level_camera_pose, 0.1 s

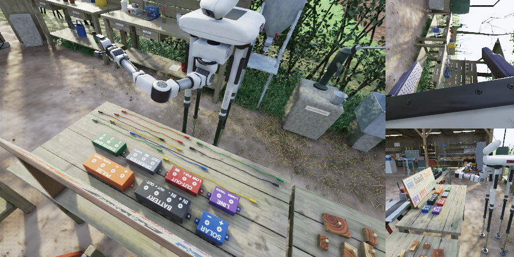R -522 464 1147, -65 11 75, -24 -97 -7, 110. Base. Camera 854, 7 71 71, 100 -9 0
R369616537435511575476403493110 B500500500

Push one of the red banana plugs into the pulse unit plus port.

R373634526440538571439421491110
